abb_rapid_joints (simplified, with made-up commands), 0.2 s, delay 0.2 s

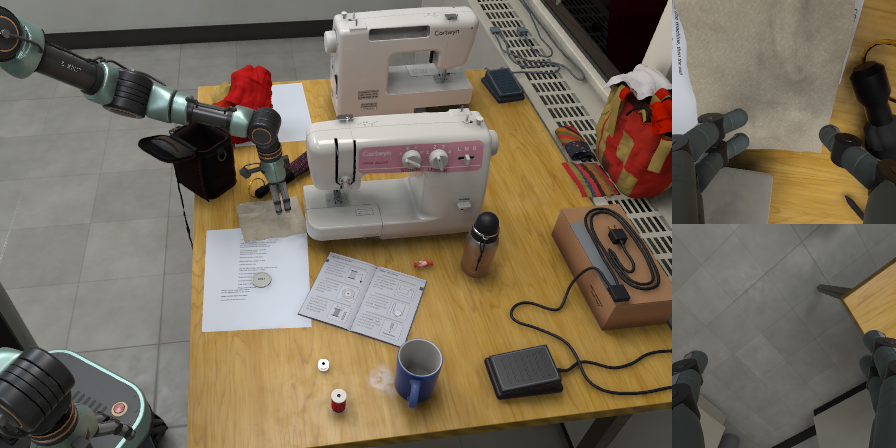R joints 56 0 58 0 -114 -90, 657 -236 1123, 0 0 -100, 0 100 0, 126, tips 0 -75 146, 12 74 147, -12 74 147. L joints 14 41 60 39 -75 -67, 466 587 880, 9 6 -99, -67 74 -2, 60, tips 0 39 145, 12 -38 146, -12 -38 147. Torso joints 863. Camera 1112 -395 1984, -31 63 -72, 89 46 2
T_ROB_R: MoveAbsJ [56.2,0.0,57.9,-0.1,-113.9,-90.0], v10, fine, tool0;
T_ROB_R: g_MoveTo 126.1;
T_ROB_R: Set_thumb [0.0,-74.9,145.6];
T_ROB_R: Set_index [11.5,73.6,146.7];
T_ROB_R: Set_middle [-11.5,73.6,146.7];
T_ROB_L: MoveAbsJ [14.4,41.4,59.6,38.9,-75.1,-67.2], v10, fine, tool0;
T_ROB_L: g_MoveTo 59.5;
T_ROB_L: Set_thumb [0.0,38.7,145.3];
T_ROB_L: Set_index [11.5,-38.1,146.4];
T_ROB_L: Set_middle [-11.5,-37.7,146.6];
Set_torso [862.8];

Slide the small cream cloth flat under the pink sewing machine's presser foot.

T_ROB_R: MoveAbsJ [56.1,0.0,58.0,-0.1,-114.0,-90.0], v10, fine, tool0;
T_ROB_L: MoveAbsJ [19.0,38.6,50.4,36.5,-72.2,-73.0], v200, fine, tool0;
T_ROB_L: g_MoveTo 59.3;
T_ROB_L: Set_thumb [0.0,39.3,145.3];
T_ROB_L: Set_index [11.5,-38.2,146.3];
T_ROB_L: Set_middle [-11.5,-37.9,146.5];
